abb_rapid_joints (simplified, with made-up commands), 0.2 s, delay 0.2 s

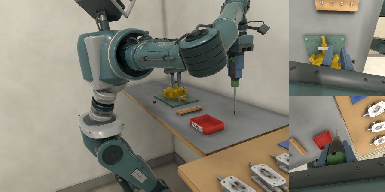R joints 109 90 -87 118 -79 111 -131, 319 -418 229, -2 -1 -100, -32 -95 2, 32. L joints 92 11 -92 106 92 -88 -14, 353 -32 116, 0 -1 -100, -94 33 0, 20. Torso joints 398. Base. Camera -234 -866 380, 41 87 -29, 88 -45 -11
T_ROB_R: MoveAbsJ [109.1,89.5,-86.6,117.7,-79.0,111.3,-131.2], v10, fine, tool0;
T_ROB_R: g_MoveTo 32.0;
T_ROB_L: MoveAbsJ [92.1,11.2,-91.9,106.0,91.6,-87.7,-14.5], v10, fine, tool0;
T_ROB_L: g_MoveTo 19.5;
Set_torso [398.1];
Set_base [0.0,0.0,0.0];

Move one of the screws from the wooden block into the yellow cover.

T_ROB_R: MoveAbsJ [109.2,89.4,-86.5,117.7,-78.9,111.4,-131.0], v10, fine, tool0;
T_ROB_R: g_MoveTo 0.0;
T_ROB_L: MoveAbsJ [87.0,-5.2,-95.5,97.9,86.3,-84.5,-15.0], v400, fine, tool0;
Set_base [-0.1,0.0,0.0];
